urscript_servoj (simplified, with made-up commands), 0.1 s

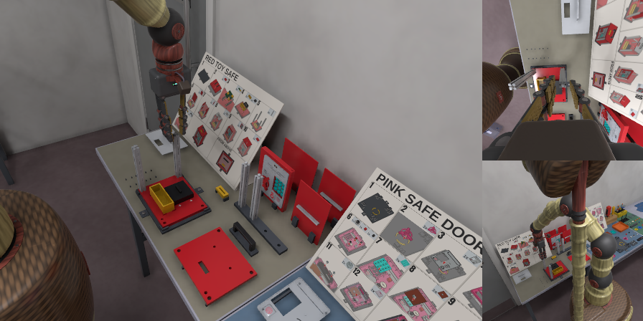R joints -15 2 38 96 0 44 -75, 523 136 991, 1 0 -100, 100 0 1, 32. Torso joints 233. Base. Camera 207 -564 1514, 48 60 -63, 81 -58 7
servoj([-0.2682, 0.0324, 0.6547, 1.6673, -0.0011, 0.7742, -1.3035])
rq_move(193)
set_torso([0.233])
set_base([0.000, 0.000, 0.0000])

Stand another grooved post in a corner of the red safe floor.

servoj([-0.2309, 0.0195, 0.6259, 1.6564, -0.0002, 0.8303, -1.3411])
rq_move(186)
set_base([0.000, 0.000, 0.0001])
